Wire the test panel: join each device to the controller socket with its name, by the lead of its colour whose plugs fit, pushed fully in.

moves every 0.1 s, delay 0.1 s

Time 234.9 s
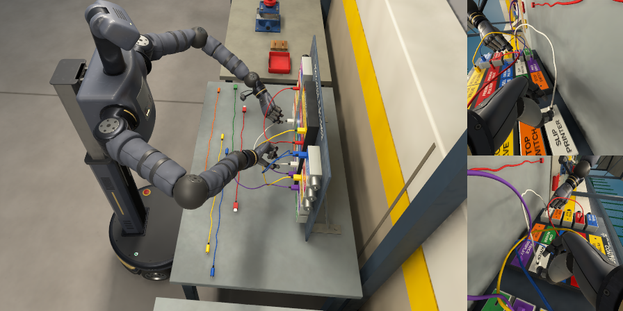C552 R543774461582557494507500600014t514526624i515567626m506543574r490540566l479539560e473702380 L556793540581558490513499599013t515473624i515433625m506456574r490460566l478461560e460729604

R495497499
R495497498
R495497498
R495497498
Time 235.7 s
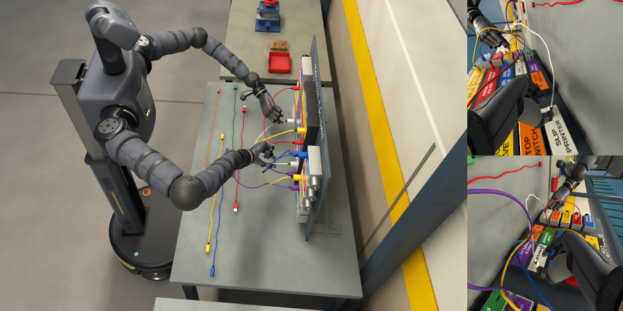C552 R539771460582557494507500600014t514526624i515567626m506543574r490540566l479539560e471700377 L556793540581558490513499599013t515473624i515433625m506456574r490460566l478461560e460729604

R495496499
R494497498
R494497498
R495497498
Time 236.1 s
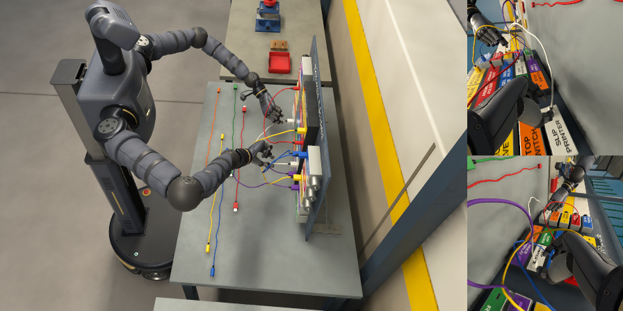C552 R537770459582557494507500600014t514526624i515567626m506543574r490540566l479539560e469699376 L556793540581558490513499599013t515473624i515433625m506456574r490460566l478461560e460729604

R496498499i500499499
hold
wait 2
R499499500
R497498500
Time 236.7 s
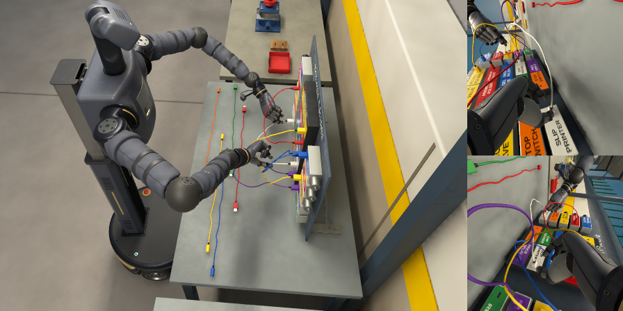C552 R536769459582557494507500600013t514526624i515566625m506543574r490540566l479539560e468698375 L556793540581558490513499599013t515473624i515433625m506456574r490460566l478461560e460729604

R495498500i500500501
R494498500
R494498499i500500501
R494498499
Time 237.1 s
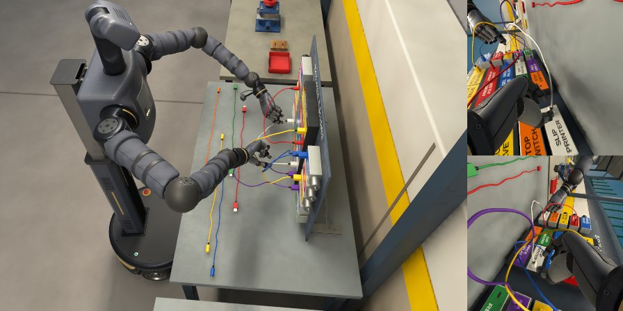C552 R535769459582557494507500600014t514526624i515567626m506543574r490540566l479539560e468698375 L556793540581558490513499599013t515473624i515433625m506456574r490460566l478461560e460729604

R494498499
R494498499
R494498500i500500499
R495498500
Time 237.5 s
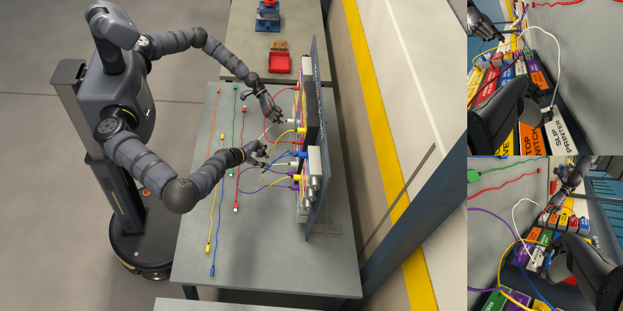C552 R532768458582557494507500600014t514526624i515567626m506543574r490540566l479539560e467697373 L556793540581558490513499599013t515473624i515433625m506456574r490460566l478461560e460729604

R495498499
R494498499
R494498499
R495498499
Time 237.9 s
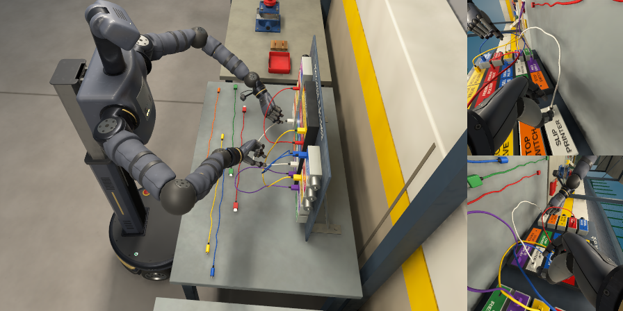C552 R530767458582557494507500600014t514526624i515566625m506543574r490540566l479539560e465697372 L556793540581558490513499599013t515473624i515433625m506456574r490460566l478461560e460729604

R495499500
R494499500e496503495
R494498500e496505496
R494498499
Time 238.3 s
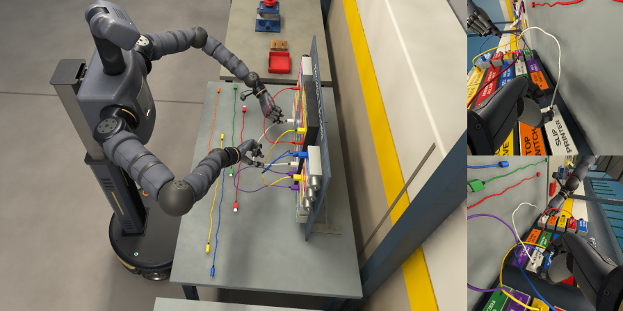C552 R527766458582557494507500600014t514526624i515566625m506543574r490540566l479539560e464697371 L556793540581558490513499599013t515473624i515433625m506456574r490460566l478461560e460729604

R494499499
R495498499
R495498500
hold
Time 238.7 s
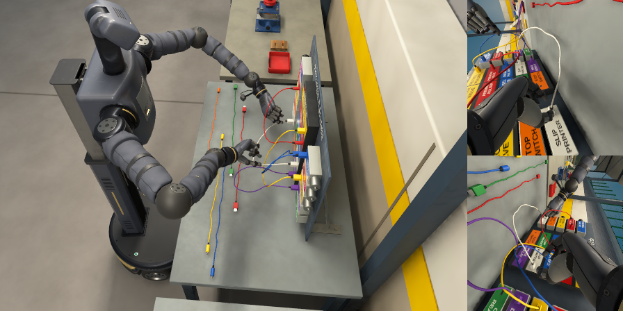C552 R525766458582557494507500600014t514526624i515566625m506543574r490540566l479539560e463698370 L556793540581558490513499599013t515473624i515433625m506456574r490460566l478461560e460729604

hold
hold
R498501500500502500500t501500500i500501500 L497500502500498500500i500501500
R496503501500504500500t501504499i500497499m500500499r500500499l500500499 L493500505500495500500t501494499i501507498m500500499r500500499l500500499
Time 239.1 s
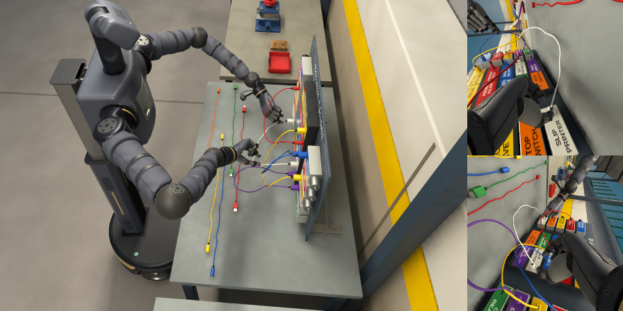C552 R524765458582557494507500600014t514526624i515566625m506543574r490540566l479539560e462698369 L556793540581558490513499599013t515473624i515433625m506456574r490460566l478461560e460729604

R492505503500508500500t500501500i499500500m500500501r500500501 L489500508500491499500t500501500i500501500m500500501r500500501l501500500
R490506505500512500500t500503500i500498500m499500500r500501500 L485501512500488499500t500501500r500500501
R486508507500515500500t501506499i501495499m500500498r500501498l500500498 L480502514500485500500m500500501
R484510507500517500500t501510498i502490498m500500497r500500497l501500497 L478501517500482500500t500501501
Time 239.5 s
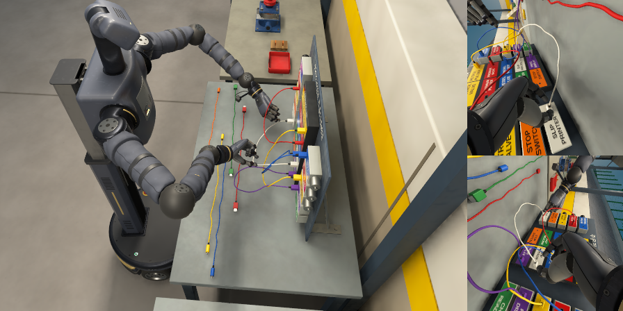C552 R521767458581557485518500598011t515528624i515566625m506543574r490540566l479539559e466701372 L552793543582557500501499600011t515472624i515435625m506456575r490460566l479461559e457726608

R482511507500518500500t499497501i499502501m500500501r500499501l500500501 L475501519500481500500
R481512507500518500500t499494502r500500502l500500502 L473502522500481500500
R479513507500518499500 L471503524500481500500
R477514508499518499500 L470503526500481500500
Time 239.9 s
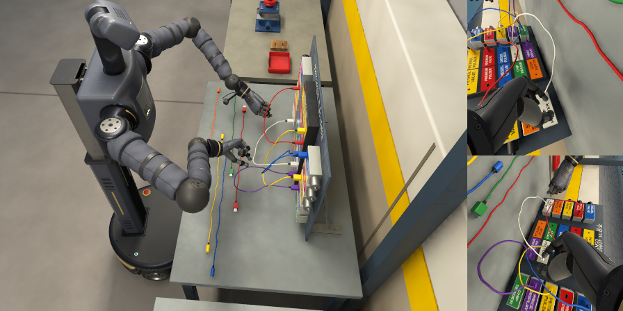C552 R514772460574558465543500590009t515530624i515564625m506543574r490540565l479539559e475710382 L541794552579557522474499597013t515473625i515434625m506456575r490460567l479461560e451721613

R476514508499518500500t500499500i500501500e519531540 L468503528500481500500e479498512
R476515508500518500500e515531541 L467503530500482500500e479498511
R476515508500518500500 L467503530500482500500e479498510
R476515509500517500500e509527542 L468503529500482500500
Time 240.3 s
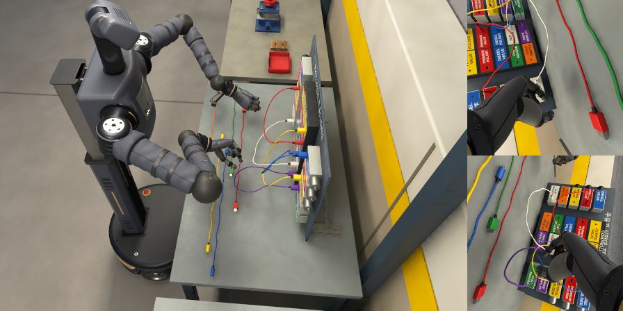C552 R503778463563558447564500576012t515528625i515566625m506544574r490541566l479539559e482723398 L527795565570557542449499586013t515473625i515434625m506456575r490460567l479461560e442720619

R479513509500514501500e522484561 L473502525500484500500
R485511505499512500500e527453572 L478502521500487500500
R490507503499512499500e518453568 L482502519500489500500
R486509503499513500500e507469562 L479503521500487500500
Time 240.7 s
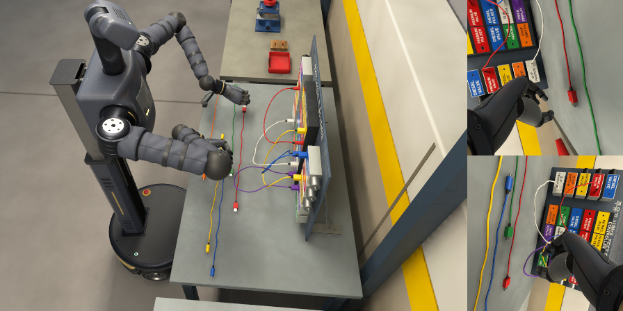C552 R494784466550558436579500561012t515528625i515566625m506544574r490541566l479539559e490720422 L515796576559557557430500572013t515473625i515434625m506456575r490460567l479461560e434720622

R481512504500516500500e500483559 L472502526501484500500
R478513505500518500500e494494555 L468502528500482500500
R477514507500518500500e492500546 L469503530500481500500
R479514508500518501500e491507535 L471503529500481500500
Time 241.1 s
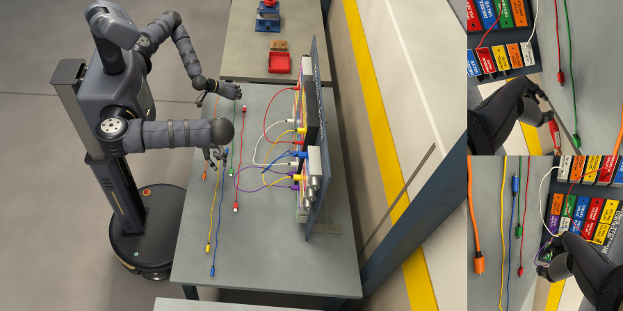C552 R486789467535557426591499543012t515528625i515566625m506544574r490541566l479539559e490712447 L503797587545557569416500555013t515473625i515434625m506456575r490460567l479461560e428719623

R481514506500518501500e491510527 L474503527500481500500
R482513505500518501500e492509522 L476502524500481500500
R484511505500518500500e493511516 L478502523501481500500
R486509505500517500500e494510512 L480502521501482500500
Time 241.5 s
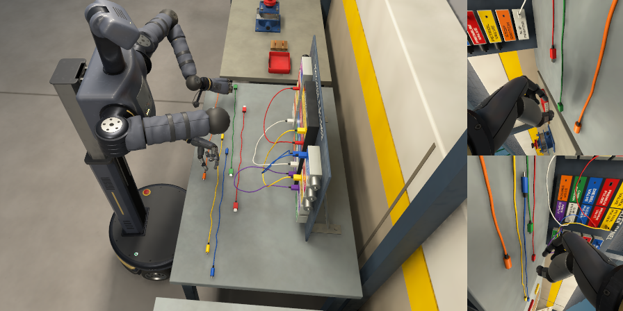C552 R477795470515557419598500517012t515528625i515566625m506544574r490541566l479539559e486715460 L490798599524558578404500530013t515473625i515434625m506456575r490460567l479461560e425719624

R489508504500515501500e496508507 L483501518500485501500
R492506503500511501500e497506505 L487501514500488501500
R494504501500507500500e498505503 L491500509500492500500
R497502500500504500500 L496500504500495500500
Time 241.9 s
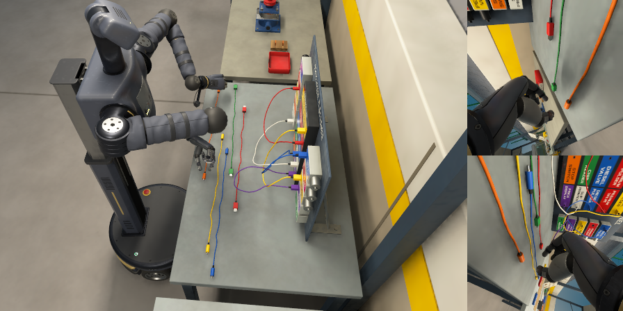C552 R471798472496557418600500496012t515528625i515566625m506544574r490541566l479539559e484719464 L482799607506558582400500507013t515473625i515434625m506456575r490460567l479461560e424719625

R499501500 L498500502
R499501500500501500500
hold
R500500500
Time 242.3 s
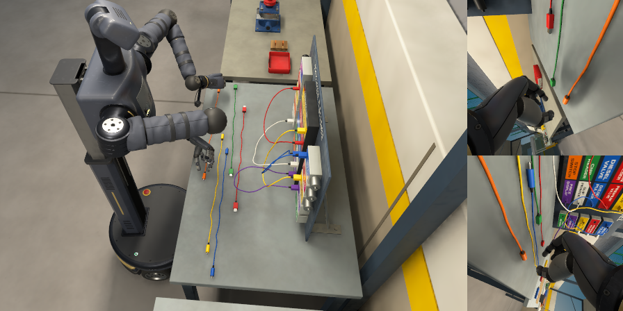C552 R470799472493557418600500492012t515528625i515566625m506544574r490541566l479539559e484720464 L481799609502558582400500503013t515473625i515434625m506456575r490460567l479461560e424719625

hold
hold
R501505500 L500505500
R501510500501500500500 L500511499500501499500
R501517500e497517497 L500518499500503499500
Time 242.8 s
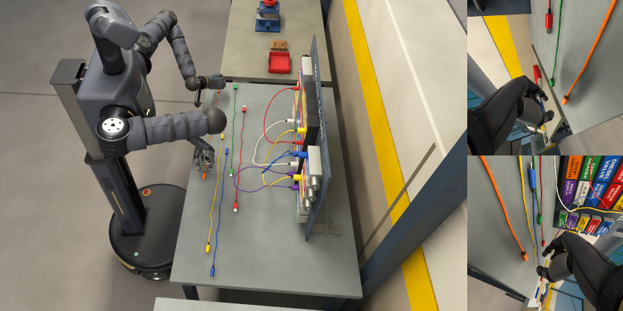C552 R470800472493557418600500491012t515528625i515566625m506544574r490541566l479539559e484720464 L481800609502558582400500503013t515473625i515434625m506456575r490460567l479461560e424719624

R501522501e496524495 L500522499501503500500
R501522500500499500500e495523496 L500521499501502500500
R500518500e495518498 L500518499500501500500
R500513500e497512497 L500512500
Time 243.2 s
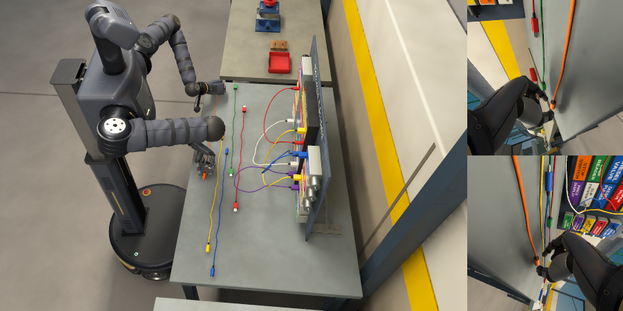C552 R470809472494557418600500492012t515528625i515566625m506544574r490541566l479539559e482728462 L481809608506557582400500507013t515473625i515434625m506456575r490460567l479461560e427724623

R499509500e498508498 L499508500
hold
hold
L500502500t501500500
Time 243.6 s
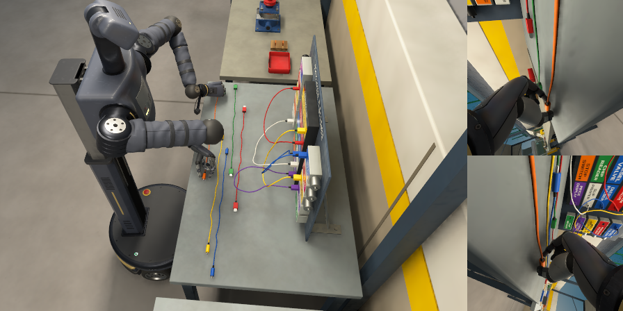C552 R470811472494557418600499492012t514528625i515566625m506544574r490541566l479539559e481732462 L481811608506557582400501507013t514473625i515434625m506456575r490460567l479461560e429726622

Rt502499500
Rt502505500i501496500 Lt501495500i500505500
Rt501506500i500495500 Lt502494500
Ri501494500 Li501506500
Rt501506500i501493500 Lt501494500i501508500
Rt501505500i501492500 Li501509499
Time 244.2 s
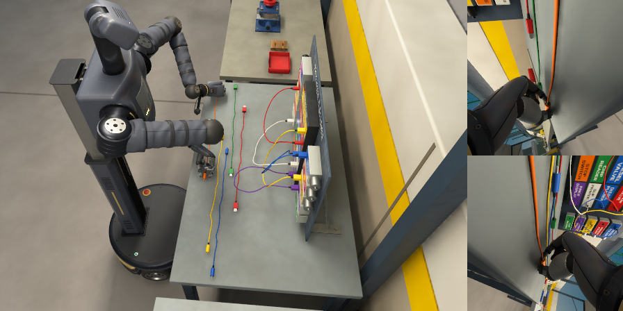C552 R471811472494557418600499492007t514532625i515565626m506543574r490541566l479539559e481732462 L481811608506557582400501507008t514468625i515435626m506456575r490460567l479461560e429726622

Rt501505500i501491499 Lt501494500i502510499
Rt501506500i502489499 Lt501494500i502511499
R499503499t501504499i502490498 Lt501496499i501509498m500500499r500500499
Rt502509496i503485495m500500498r500500498l500500499 Lt502490496i503514495m500500497r500500498l500500498
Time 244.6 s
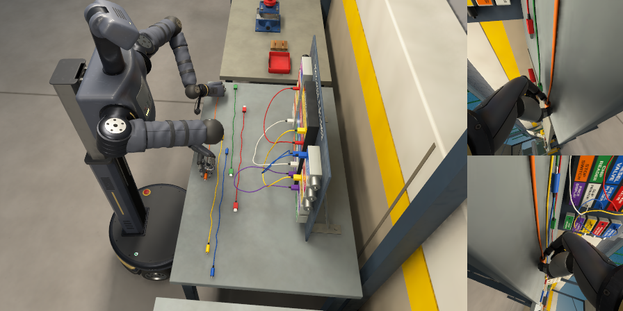C552 R471811472494557418600499493001t514536625i515562628m506543574r490541566l479539559e481732462 L481811608506557582400501507002t514464625i515439628m506456575r490460567l479461560e429726622

Rt502515494i503480493m500500497r500500497l501500497 Lt502484493i503519492r500500497l500500497
Rt503518493i504480491m500500497 L499502501t503482493m500500497r500500497
R498500500t502517494i504478492m500500497r500500497l501501497 L499499500t502484494i504520492m500500497r500500497l501500497
R498496501m500500497r500500497 L499496499m500500497r500500497
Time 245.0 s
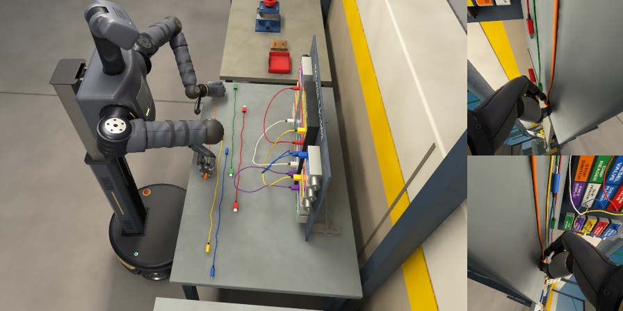C552 R471811472495557418600499492000t515537624i515560627m506544572r490540563l479539557e481732462 L481811608506557582400501507000t515463624i515440627m506456572r490460564l479461557e429726622

R501490503501499501500m500500497r500500497l500500498e503488502 L501490497500501500500m500500497r500500497l501499498
R505483504500498500500t501514495i502481493m500500497r500500497l500500498e505481503 L503484494500503500500t501489497i501514495m500500497r500500497l500500498
R512478504500495500500t501510497i502486495m500500497l500500498 L508482490500506500500t501493498i499510497m500500497l500500498
R519475504500491500500t501508498i502488496m500500497r500501497l500501498 L513482487500509500500i500510497m500500497r500499498l500499498
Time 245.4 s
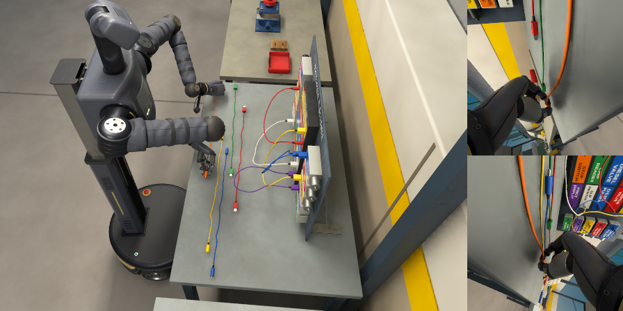C552 R472807473495558418600500494000t515537624i515559627m506544568r490540560l479540554e482728463 L482808607508557582400501509000t515464624i517441626m506456568r490460560l479460554e428724623

R528474504500487500500t501510497i502489497m500500497e510477488 L520484484500513500500t502491497
R534475505500484500500t501512497m500501498r499501499e511480480 L524487482500516500500m500499498
R537475506500483500500r499501500e511483475 L527489481500517500500i501509497r500499499l500499500
R538474509500482500500t502513496i502488496r499501499e510484473 L529489480500518500500t501489497i501511497l500499499
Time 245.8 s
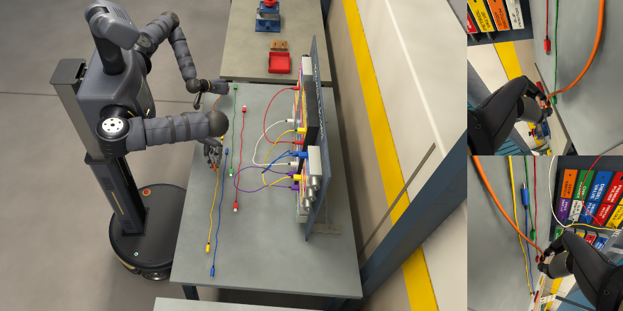C552 R483797476510558419599500512001t515535625i516559627m506544564r490541557l479541552e487718458 L490801600522557579404500526002t515465624i516441626m506456565r490459558l479460552e426721624

R538473512500481500500t502514495i502485495m500500499r500501499l500501499e509487470 L531488479500518500500t501487496i502512496m500500499
R539472514500481500500t502515495i502484495r500501499e507490470 L533487478500518500500t501486496i502514495r499499499
R539473514500482500500t502517494i503482494e506492468 L535487477500518500500t502485495i503516494
R540474514500482499500t502518494i503481493e504488474 L537487476500519500500t502483494i503517494r500499499
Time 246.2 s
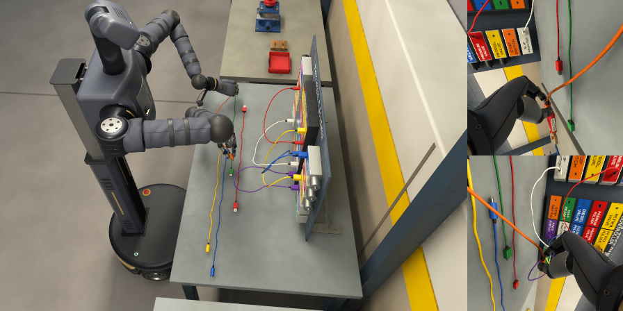C552 R500785481531558424593501538001t515536625i516559627m506545564r490542557l478542551e490712446 L504796591541557571414500550001t515465624i516441626m506455563r490458557l479459551e428719624

R540476515500481499500t502519493i503480492 L538487476499519500500t502482494r500499499
R541479516500481500500t502518494 L538486475499518500500t502483494
R541484516500481500500i503481493e501490477 L538486476500518500500i503518493
R543488516500481500500e500507473 L539486476500518500500
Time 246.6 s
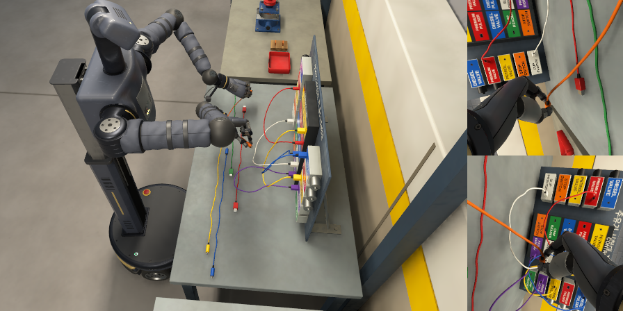C552 R518775488550557435579500561001t515536625i516558627m506545563r490543556l478542551e492704437 L521790580559557557430500572001t515464624i516441626m506455563r490457556l478459551e433718622

R544493515501482500500e500505476 L539487475500518500500
R545495514501482500500 L538487475499519500500e523493491
R542499516500481500500 L535488475499519500500e525492489
R538505517500481500500e499507488 L534489476500518500500
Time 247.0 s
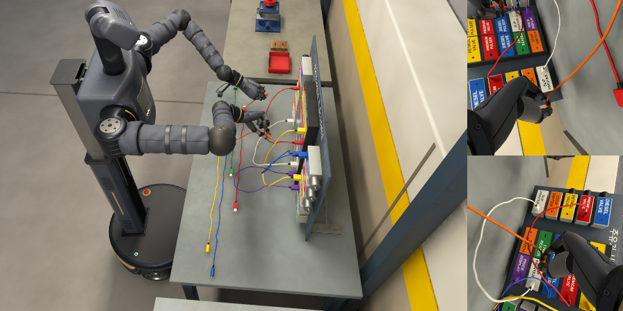C552 R537770495565557450560500580001t515536625i516559627m506545563r490543556l478542551e492704428 L538785569572557539452500588001t515464624i516441626m506455563r490457556l478459551e442716619

R531515516501481500500e499521489 L532491474500518500500t502486495i502515494m500500499
R526526514501481501500 L531491472500518500500t502484495i502516494
R519535514501481501500 L526492469500518500500t502489496i501512496
R514540515501481500500 L521493467499518500500t502491498i501508498
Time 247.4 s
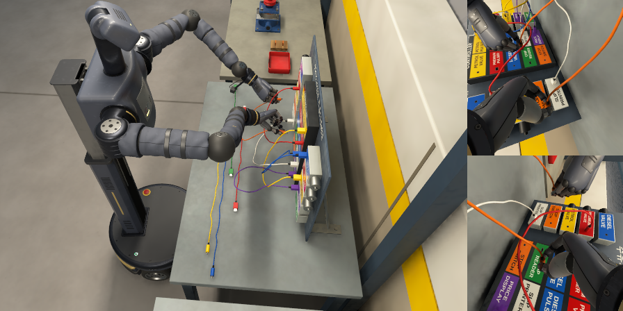C552 R552775503576557470536501593001t515536625i516558627m506545563r490543556l478542551e491710425 L553781558580557519477500597001t515465624i516441626m506455563r490457556l478459551e454713613

R509541514501483500500 L514498467499516500500m500500501
R507536511500486501500 L509499470500514500500
R505526508500490501500e496518507 L505500477500510500500t501491497i502510497r500500501l500500501
R503516505501494500500i504480492m500500499r500501499e497512506 L502499486500506500500t500491497i502512496m500500501
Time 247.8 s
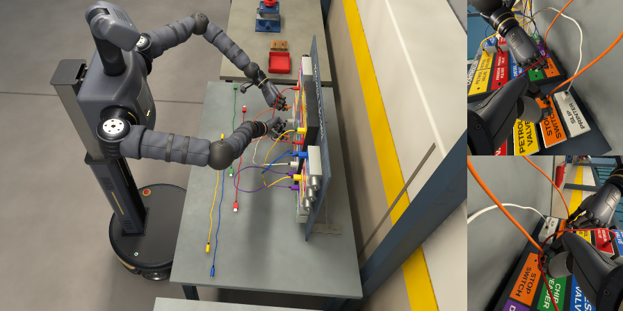C552 R558791510581557489513501599001t515535625i516558627m506545563r490543556l478542551e490721426 L560779543582557499501500600002t516464625i515440627m507455563r490457556l478459551e463713606

R500508503501497500500t502514496i503484495e498508502 L500500493
R499505501t501512496i502486495 L499500497500501500500
R500502500t501511497i500488496
Rt502513496i502486495
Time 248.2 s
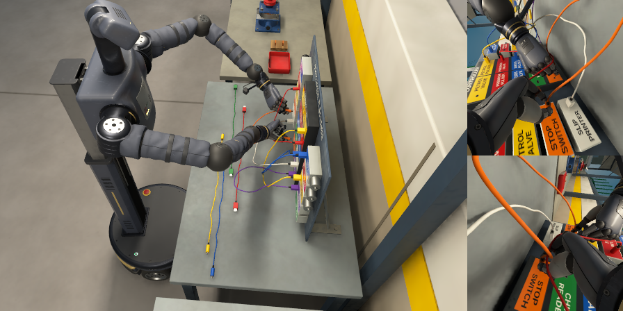C552 R558795511582557494507500600001t514535625i517558627m506545563r490543556l478542551e489725428 L560779539582557495507500600002t515465625i516441626m507455564r490457557l478458552e465713603

Rt502515496i503485495
Rt502517495i503483494 L500500500
Rt502518494i502482493
Rt502520493i502480492
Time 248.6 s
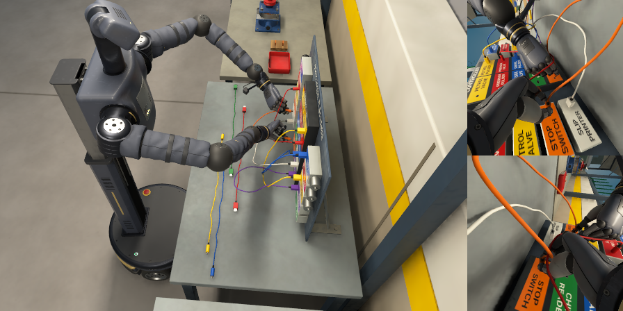C552 R559795511582557494507500600001t514535625i517558627m506545562r490543556l478542551e489725428 L561779539582557495507500600002t515465625i516441626m507455564r490457557l478458552e465713603

hold
Rt503519493
Rt504522492i504478491 Lt501489497i502512497
R501500501499504497500t504524491i505475490 L502500500500499500500t501488497i502513496r500500499l500500499
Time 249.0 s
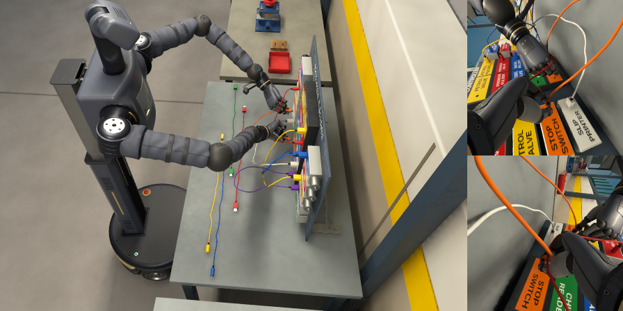C552 R559795511582557494507500600001t513535625i516558626m506545562r490543556l478542551e489725428 L561779539582557495507500600002t515465625i516441626m507455564r490457557l478458552e465713603

R503500502499508495500 L505500499500498500500m500500499
R504500503500507496500t504525490i504475489 L506500498t501488496
R504500502500503498500 L504499499t501487496i502513496
R503500499 L503499501
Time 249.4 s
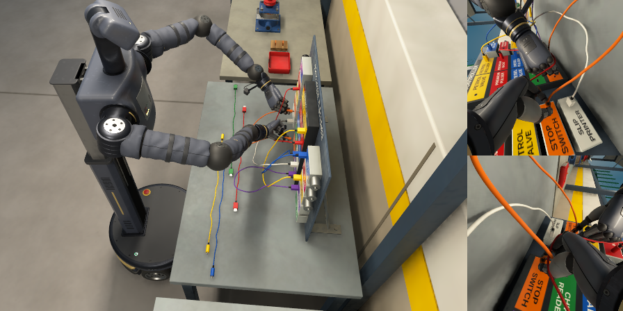C552 R560795511583554488515500599001t513535625i516557627m506545562r490543556l478542551e489727430 L562779539582557496505500600002t515465625i516442626m507455563r490457557l478458551e466713602

R501500498 L502500502
R501500500 L501500500
R502501503t504522492i504478491 L502500498
R502501501t503516495i503484494 L502501500
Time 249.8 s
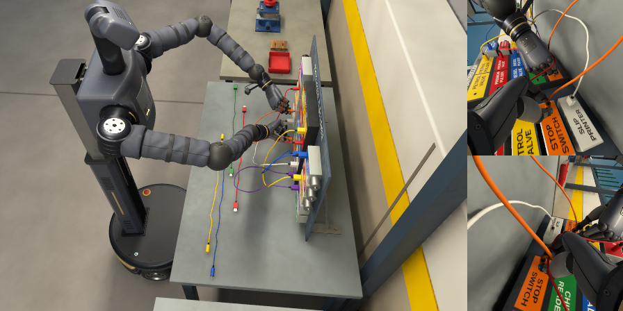C552 R560795511583554487515500599001t513535625i516557626m506545562r490543556l478542551e489727430 L563779539582557496505500600002t515465625i516441627m507455563r490457556l478458551e467713602

R501501498t503515496i502485495 L502501503
R502501498t503517495i502483494 L502501502t501485495i503516494r500499499
R502500501t503520494i503481493 L503500499t501483494i503518493
R503500502t504522492i504478491 L504500499t502481493i503520492
